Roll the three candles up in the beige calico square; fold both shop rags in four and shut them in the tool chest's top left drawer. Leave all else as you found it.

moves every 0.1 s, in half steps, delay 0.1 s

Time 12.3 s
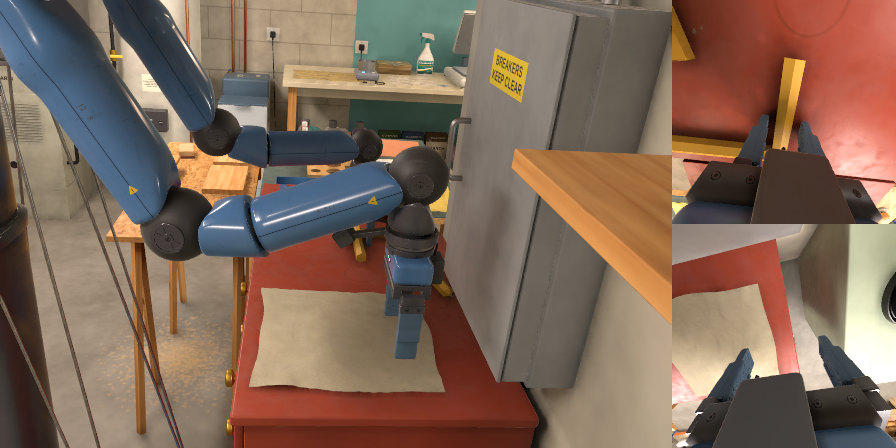C524 R528624432500600500505500400094e452588436 L520656573500600500400500497043e443589556

hold
hold
L498500500500500500495
hold
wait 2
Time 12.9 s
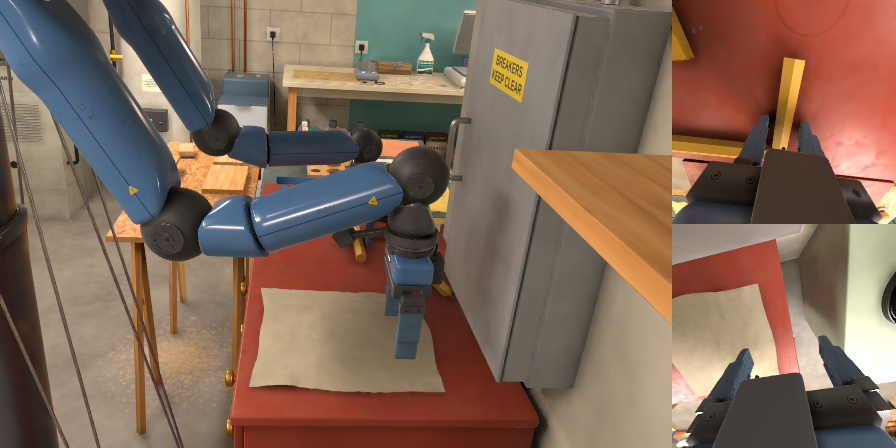C524 R528624432500600500505500400094e452588436 L520656573500600500400500497038e442589555

L500498500500500500495
hold
L500500500500500500495
hold
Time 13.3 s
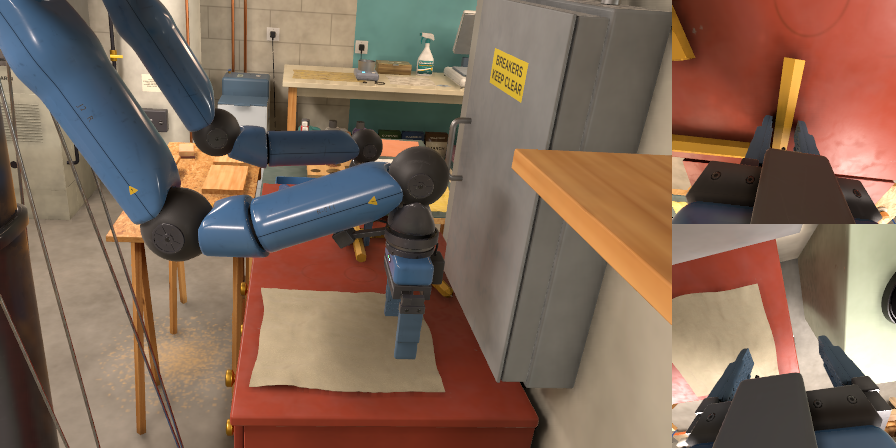C524 R528624432500600500505500400094e452588436 L520656573500600500400500497028e443589556

L500500500500500500495
hold
L500498500500500500495
hold
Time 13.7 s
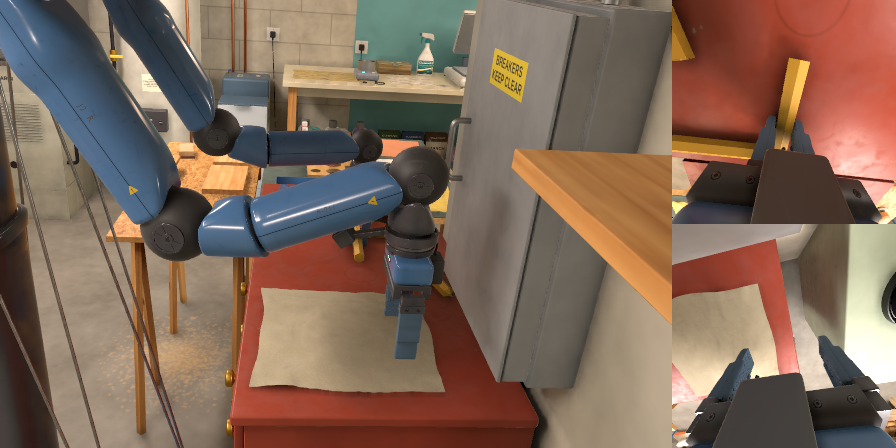C524 R528624432500600500505500400094e452588436 L520656573500600500400500497024e443589556

L500500500500500500495
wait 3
L498492498
L498482496
L495470490
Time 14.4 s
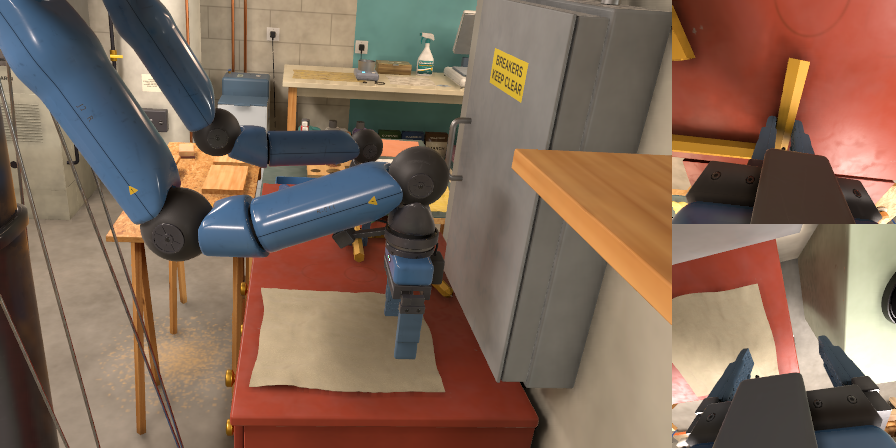C524 R528624432500600500505500400094e452588436 L520655572499600500400499497024e442590555

L493462483
L489462467
L488468449
L488480431
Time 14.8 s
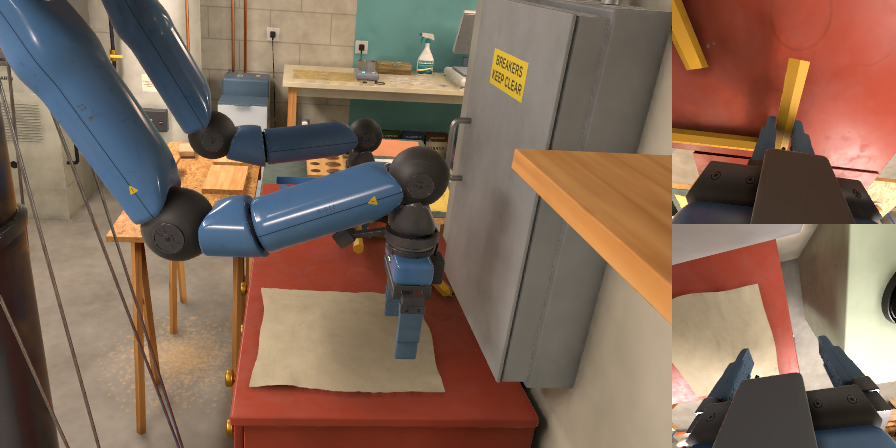C524 R528624432500600500505500400094e452588436 L518648568500600500400500497024e440591554

L489490417
L486498407
L488498405
L486500405498498500500
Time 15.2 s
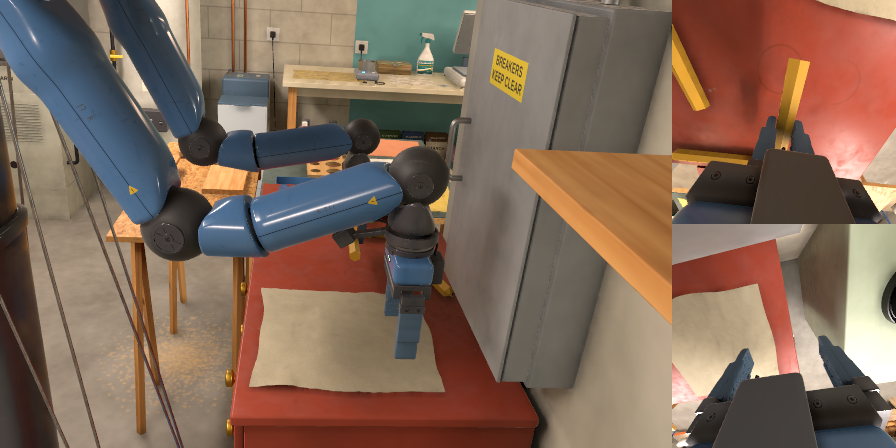C524 R528624432500600500505500400094e452588436 L516645551500600501400500497024e437593547

L486500405
L488500405
L488498405
L488498405
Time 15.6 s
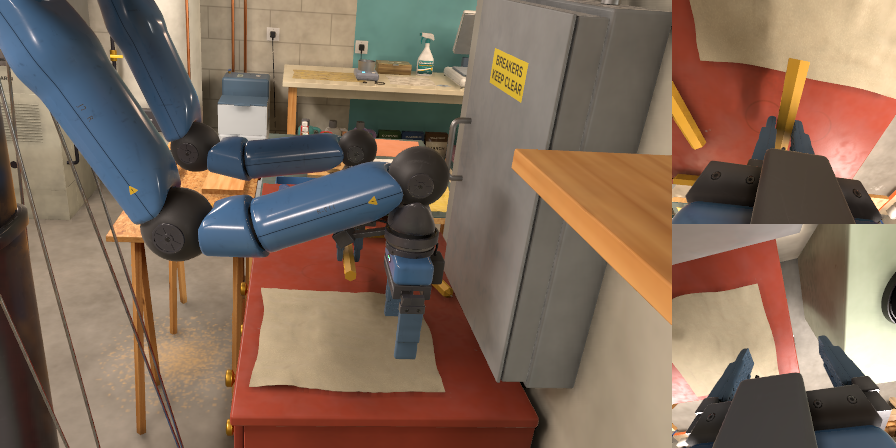C524 R528624432500600500505500400094e452588436 L513645527500600500400500496024e435593539

L488498405500498498500
L488500405
L486500405
L486498405
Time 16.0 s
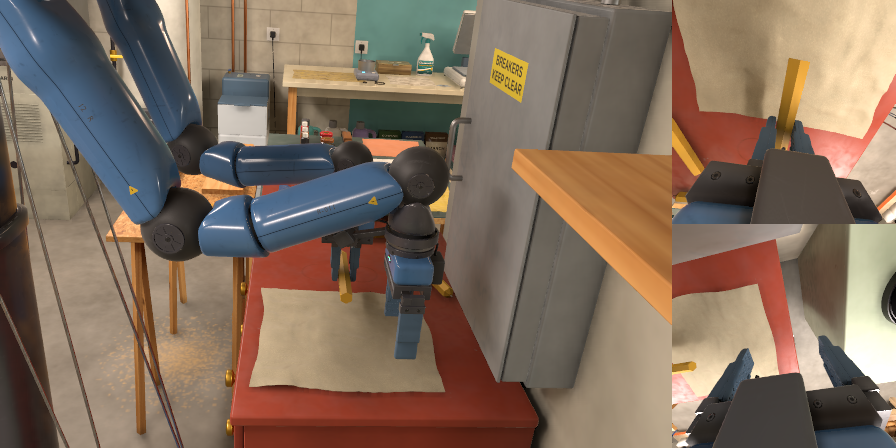C524 R528624432500600500505500400094e452588436 L511645508500600501400500495024e435593534

L488498407
L489502415
L490506427
L492514446
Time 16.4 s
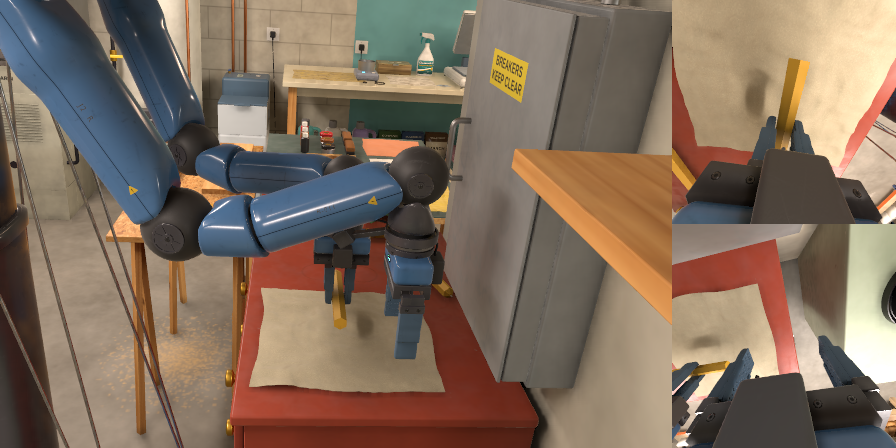C524 R528624432500600500505500400094e452588436 L508646488500600501400500495024e438590526

L495518466
L498524480
L499526490
L498524494
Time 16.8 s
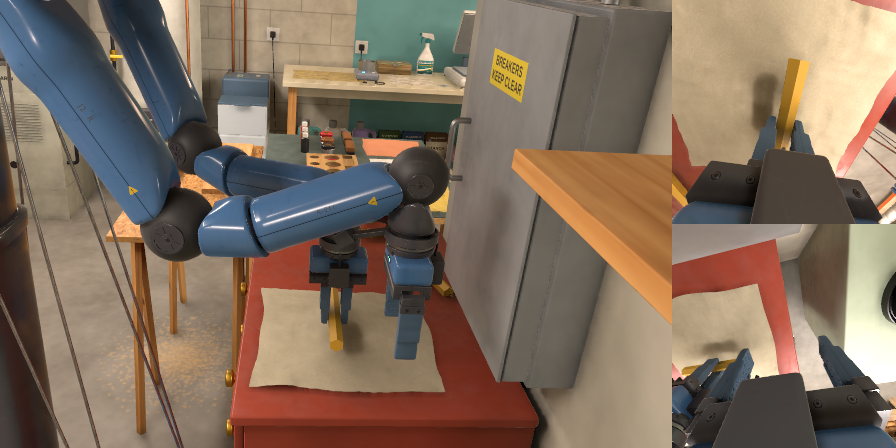C524 R528624432500600500505500400094e452588436 L507651479500600500400500495024e439588521

L498520494
L498514496
L498510498
hold
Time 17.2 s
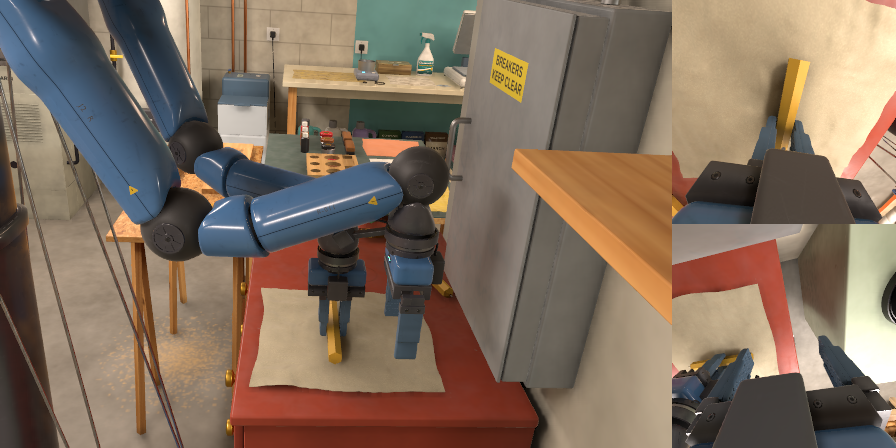C524 R528624432500600500505500400094e452588436 L507655478500600500400500495024e440587520

L500500500
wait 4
L500500500500500500510
hold
L500498500
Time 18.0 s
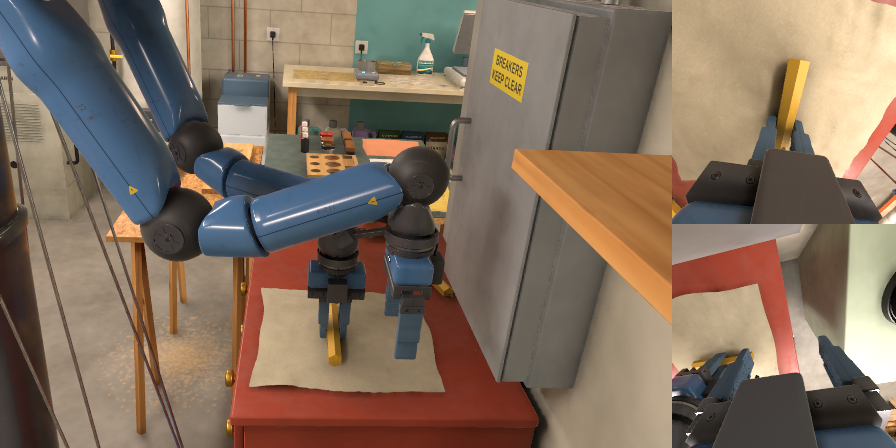C524 R528624432500600500505500400094e452588436 L507656478500600500400500495027e440587520

hold
hold
hold
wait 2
L500492500
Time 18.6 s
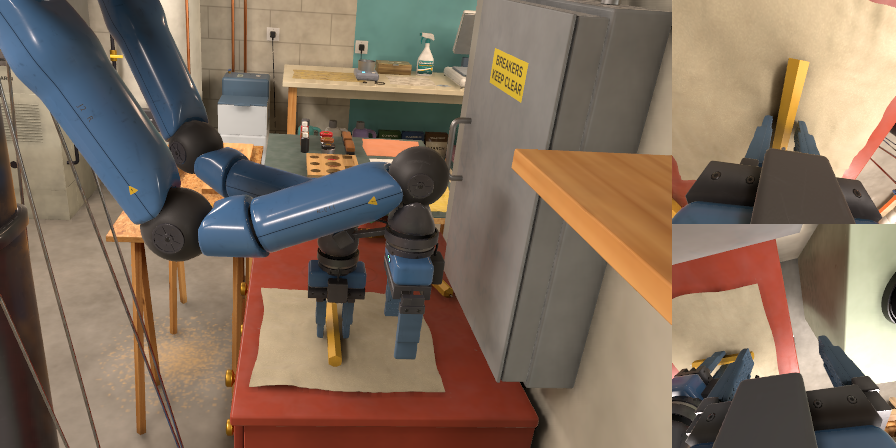C524 R528624432500600500505500400094e452588436 L507655478500600500400500495034e440587520

L500484502
L500472502
L500460504500500500503
L507452509500498500500
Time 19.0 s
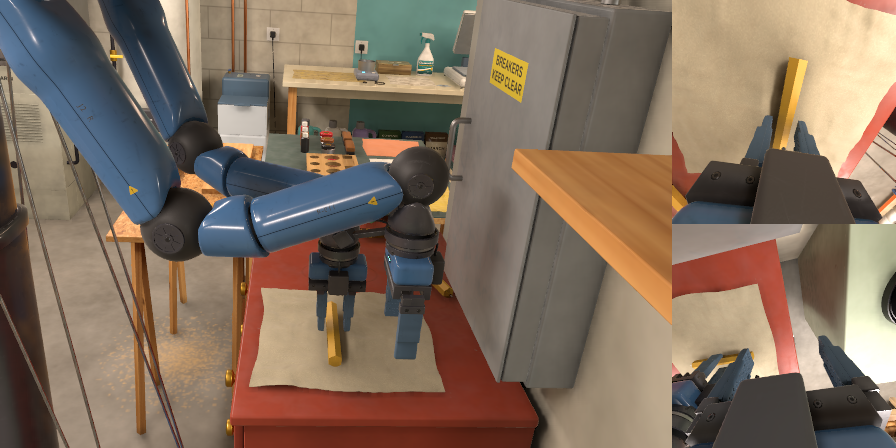C524 R528624432500600500505500400094e452588436 L507649478501600500400501495034e439588521

L514452519
L527456532500496500500
L540466545500494500500
L549472556500492500500
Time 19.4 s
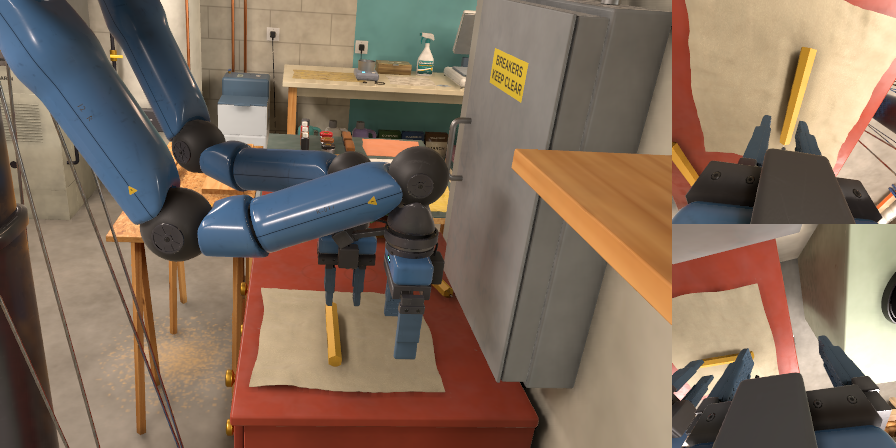C524 R528624432500600500505500400094e452588436 L512640485501600500400501492037e442587523

L553476564500490500500
L555478566500490500500
L555478566500490500503
L555478566500490500500
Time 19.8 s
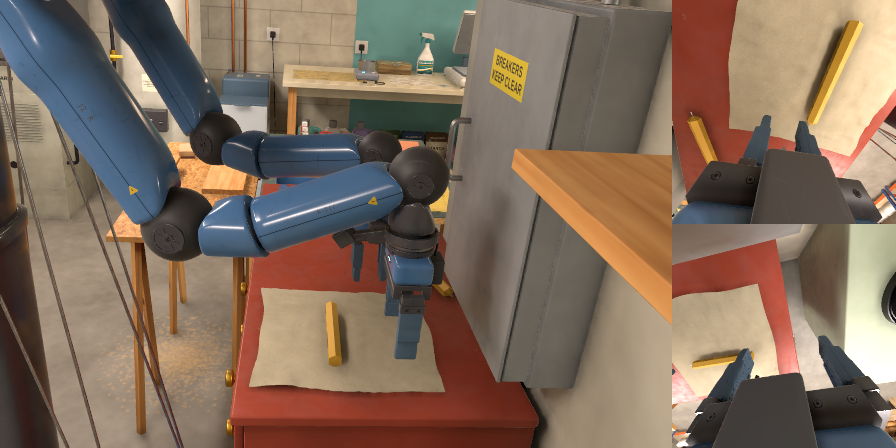C524 R528624432500600500505500400094e452588436 L523636497500600500401500485037e448584526

L555478566500492500500
L555478566500492500500
L555478566502490500503
L556478568502490500500
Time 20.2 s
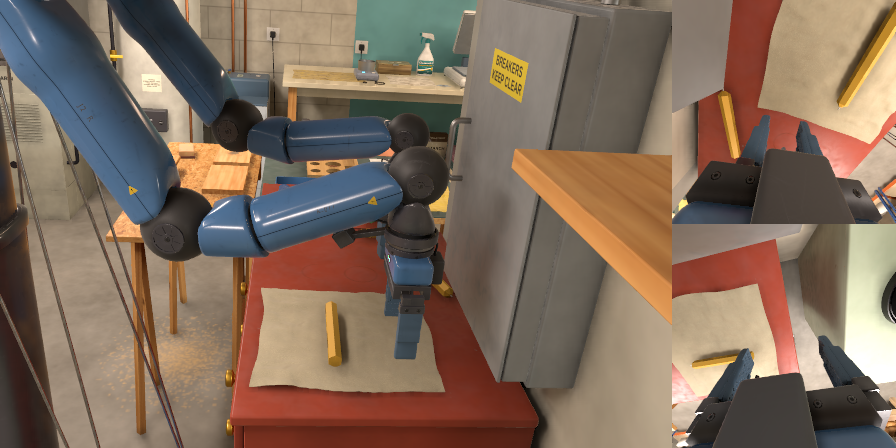C524 R528624432500600500505500400094e452588436 L536631512500600499402500478040e457579531

L556478568500490500500
L555478566500490500500
L555478564500490498500
L549480558500492498500
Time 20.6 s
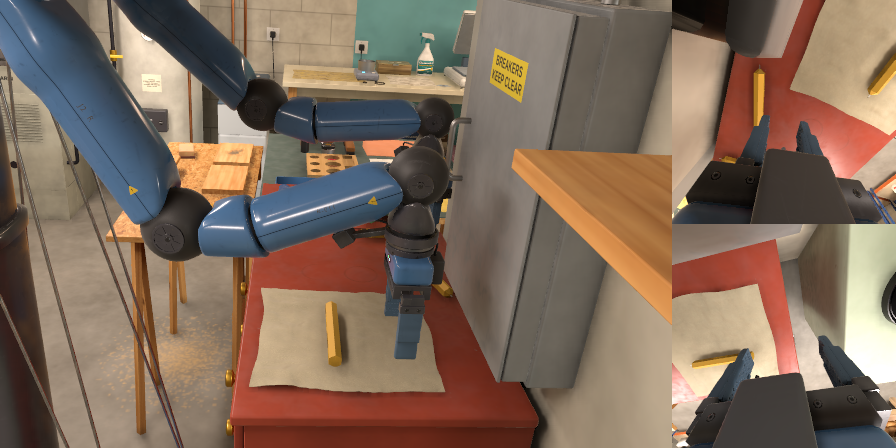C524 R528624432500600500505500400094e452588436 L548626527500600500404500471040e468569536

L540482549500494500500
L529486534502496500500
L518492523502496500500
L507496509
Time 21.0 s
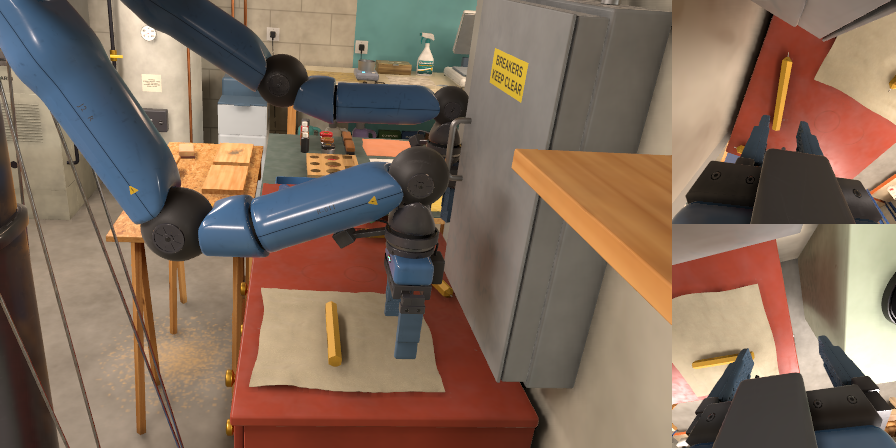C524 R528624432500600500505500400094e452588436 L556623536500600500406500467040e476558541

L502498502
hold
hold
hold
R500508500e500508500 L500508500e498512500
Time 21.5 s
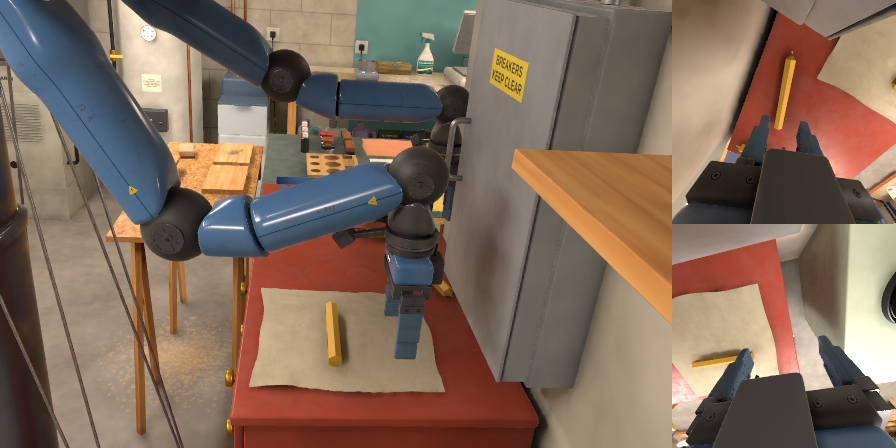C524 R528624432500600500505500400094e452588436 L557623537500600500406500466040e478556542

R500524500e500524500 L500522500e498528500
R500538500e500538500 L500538500e498542500
R500548500e498544500 L500548500e500546500
R500554500e496546500 L500556500e500542500
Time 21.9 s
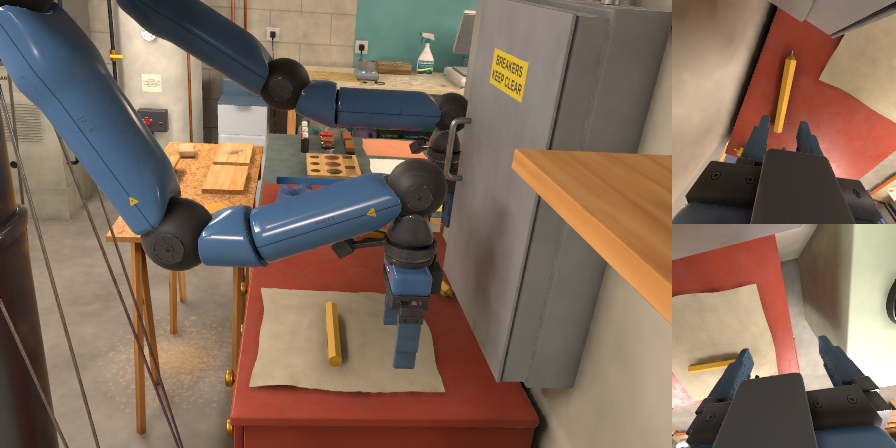C524 R528629432500600500505500400094e452593436 L557628537500600500406500466040e478561542

R498550500e498544500 L500550500e500542500
R498544500e498542500 L500542500e500544500
R500540500e500542500 L500540500e498544500
R500538500e502542500 L500538500e498546500
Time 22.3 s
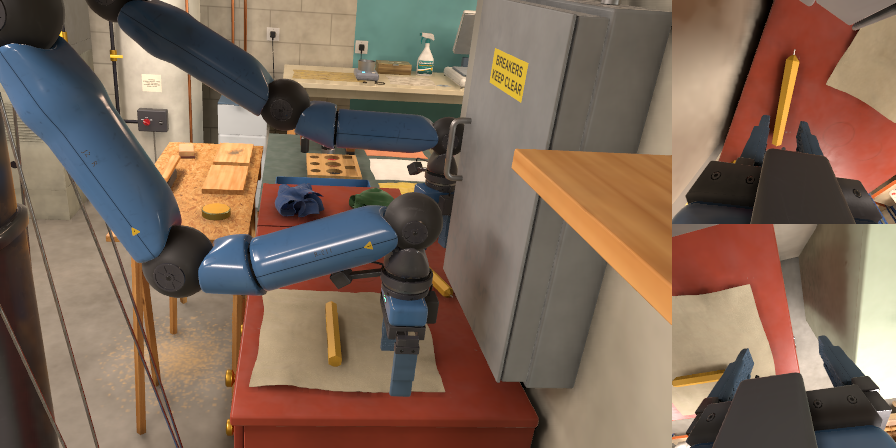C524 R528640432500600500505500400094e451603436 L557639537500600500406500466040e478571542

R500528500e504540500 L500528500e498546500
L500512500
hold
hold
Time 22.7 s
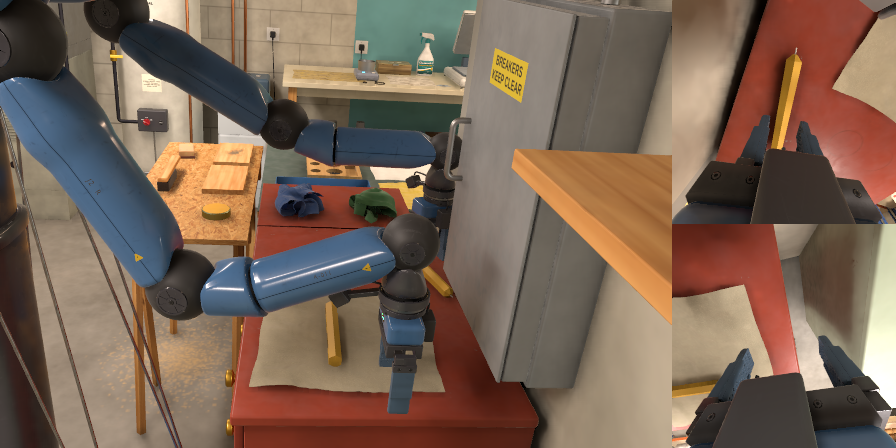C524 R528646432500600500505500400094e452611436 L557646537500600500406500466040e478579542

hold
hold
L500504500
L500508500
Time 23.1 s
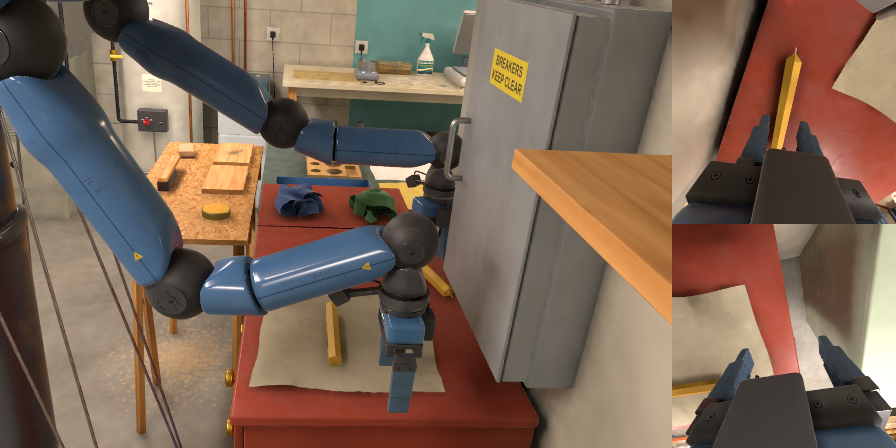C524 R528646432500600500505500400094e452610436 L557645537500600500406500466040e478579542

L500514500
L498522500500500500497
R498500500 L498526500
L498528500500502498500
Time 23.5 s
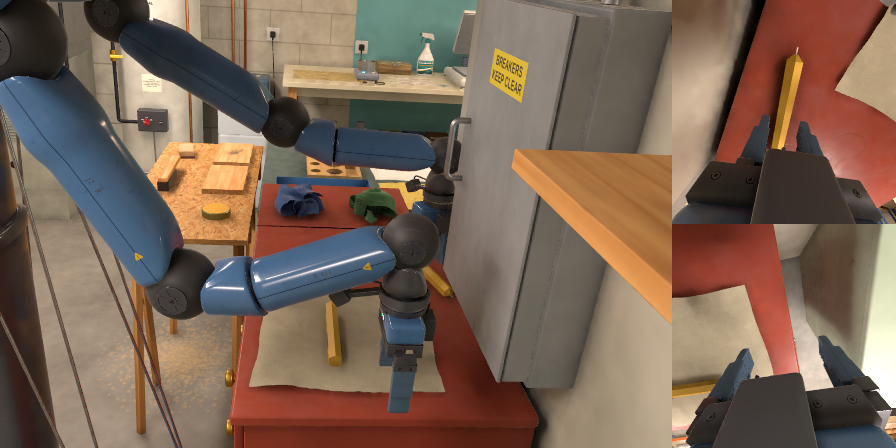C524 R529646432500600500505500400094e452610436 L557649537500600500406500466040e478578542

L500528500
L500526498498500500496
L500516498
L500508500
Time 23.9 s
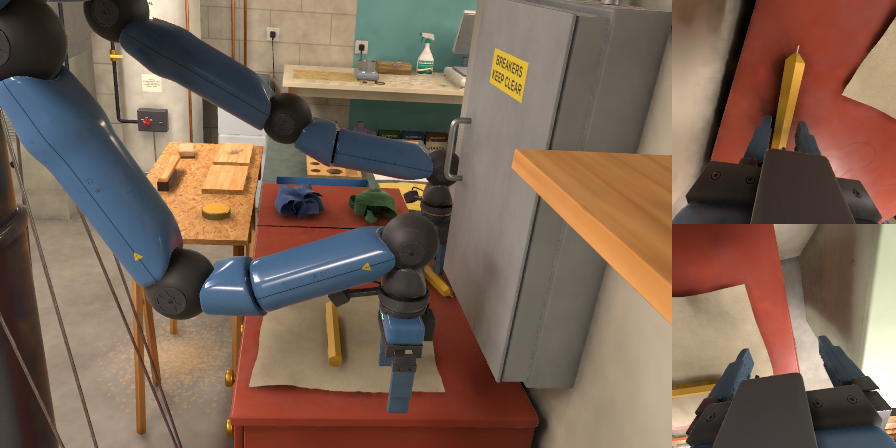C524 R528646432500600500505500400094e452610436 L557655537500600500406500467036e480576542

hold
hold
hold
L500500500500500500495
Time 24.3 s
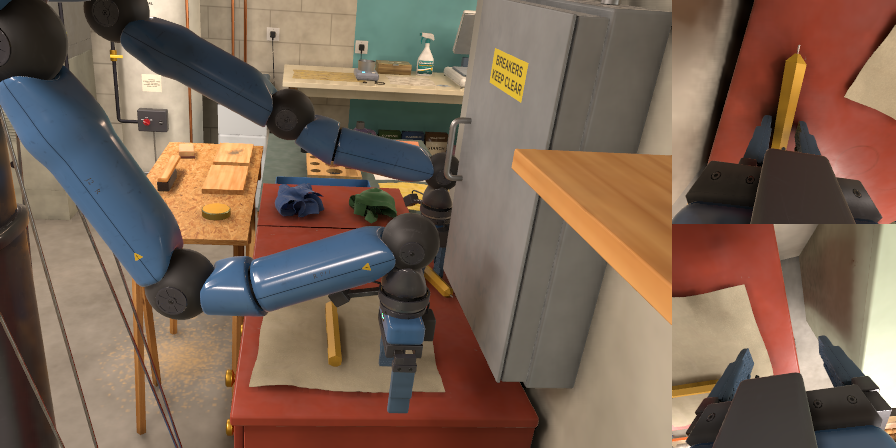C524 R528646432500600500505500400094e452610436 L557656537500600499406500466036e480574542

hold
hold
hold
hold
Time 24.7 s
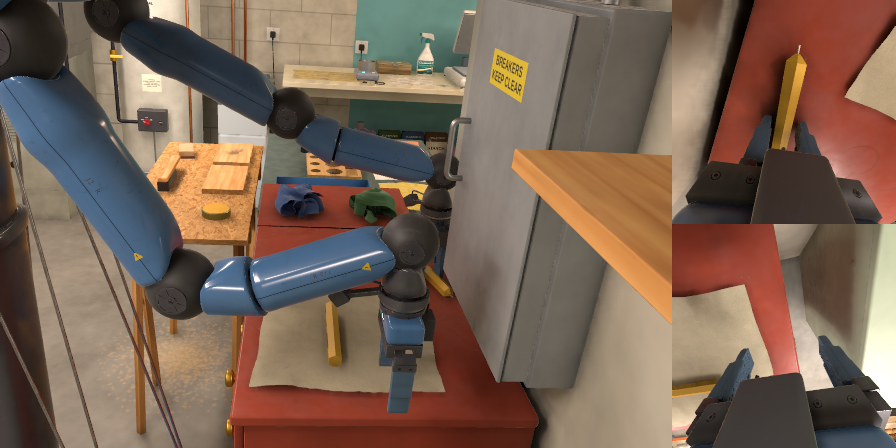C524 R528646432500600500505500400094e452610436 L557656537500600499406500466031e480574542

L498498500500500500495
hold
L500500500500500500495
L500500500
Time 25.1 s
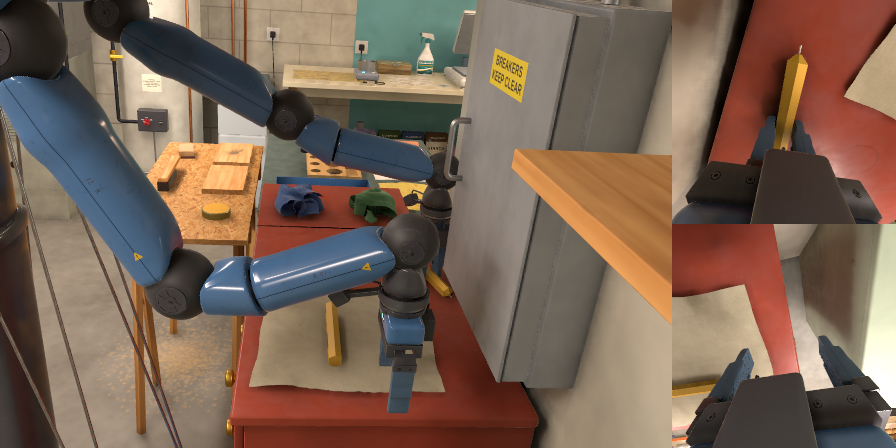C524 R528646432500600500505500400094e452610436 L557656537500600499406500466024e480574542

hold
hold
L500500500500500500495
hold
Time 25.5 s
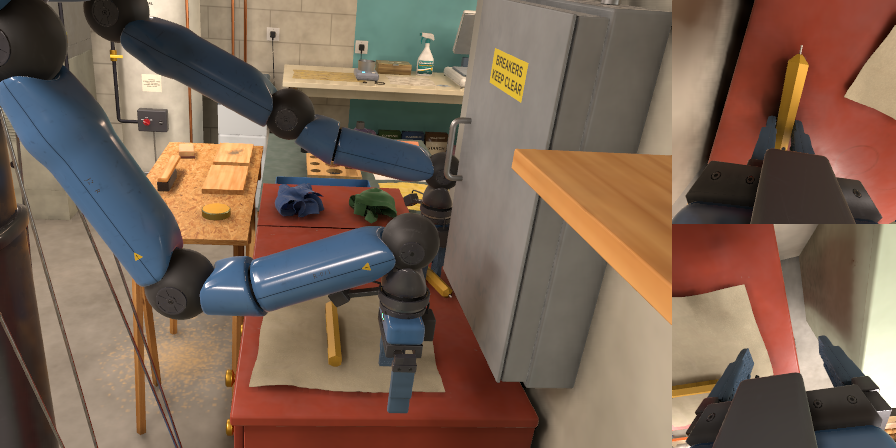C524 R528646432500600500505500400094e452610436 L557656537500600499406500466024e480574542

hold
L498494500
L496484498
L489472493
